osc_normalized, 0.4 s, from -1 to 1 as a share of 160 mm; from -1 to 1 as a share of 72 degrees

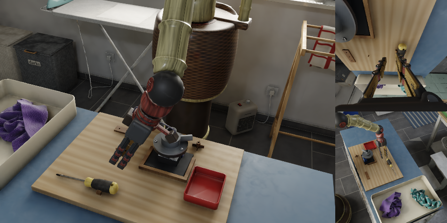R 749 82 125, 6 -43 -90, 98 18 -2, 30. Camera 1292 458 759, -74 -33 -59, -44 90 4

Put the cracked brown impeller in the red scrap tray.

[-0.453, 0.247, 0.333, 0.089, 0.043, 0.086, 0.55]
